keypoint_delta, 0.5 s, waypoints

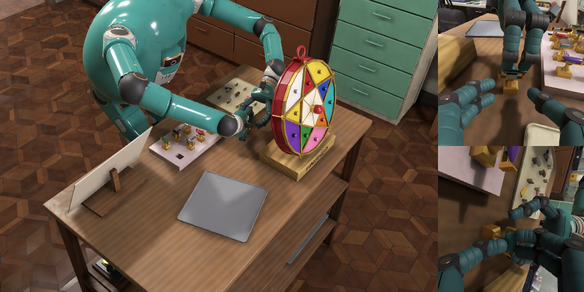R 122 1044 1236, 35 57 74, 10 -81 58, 8, tips 0 -13 130, 12 13 131, -12 12 131. L 137 1056 1260, -41 45 -80, -89 0 46, 44, tips 0 31 145, 12 -30 146, -12 -30 146. Base. Camera 1090, 1 68 73, 100 -2 0

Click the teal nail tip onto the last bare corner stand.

R500500500501494505499507495t500504497i500496498m500497499 L491511481496500503504500499t500500500i500500500m500500500
